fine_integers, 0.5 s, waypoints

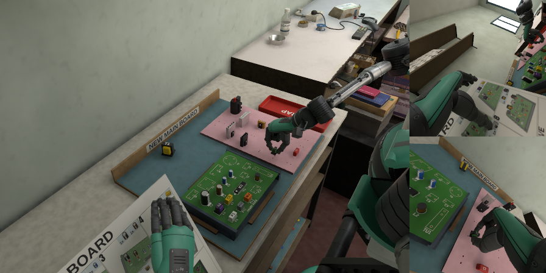R 409 -155 63, 4 0 -100, 100 -1 4, 3, tips 15 34 124, 16 59 125, 7 44 64, -10 41 57, -21 40 52. L 396 362 220, 74 -33 -59, -27 65 -71, 96, tips 15 12 123, 21 -106 124, 4 -106 125, -13 -107 122, -28 -104 102. Base. Camera 106 604 765, 48 -61 -63, -80 -60 -3
40912,-15547,6275,22175,21859,476,279,1477,3355,12381,1578,5876,12481,660,4392,6425,-953,4086,5733,-2133,4040,5218,39628,36229,22020,-7286,22060,-8033,9600,1510,1206,12307,2107,-10570,12422,400,-10624,12529,-1251,-10689,12155,-2812,-10440,10220,0,0,0

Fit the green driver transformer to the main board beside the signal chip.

42748,-7956,9275,22153,22014,597,0,1681,5113,11773,1883,4214,11840,659,4491,6272,-1014,4340,5572,-2131,4131,5129,39712,36262,21920,-7208,22120,-8042,9600,1511,1202,12308,2106,-10568,12423,400,-10622,12529,-1251,-10689,12155,-2812,-10439,10221,22,-7,3
